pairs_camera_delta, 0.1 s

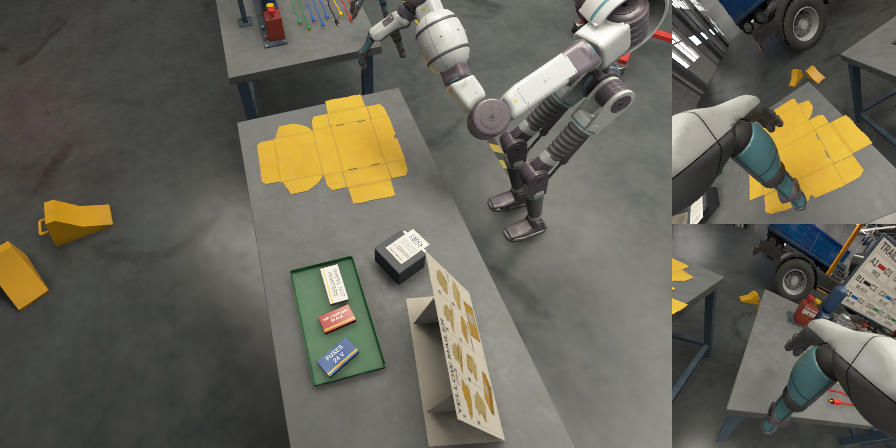R 150 -919 2122, -4 66 75, -100 -5 -1, 119, tips 21 -14 152, 30 130 154, 6 130 155. L 163 -575 1670, 8 58 81, 97 -23 7, 119, tips 22 14 152, 30 -130 154, 6 -130 154. Base. Camera 2149, -8 -58 -81

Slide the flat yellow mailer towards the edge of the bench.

R: position x=-26 y=+31 z=-8 rotation rx=-1.0 ry=+0.6 rz=+0.2 thumb thumb_x=+0 thumb_y=+0 thumb_z=+0 | L: position x=+0 y=+0 z=+0 rotation rx=+0.0 ry=+0.0 rz=+0.0 | base forward=+0 left=+0 turn_left=+0.0
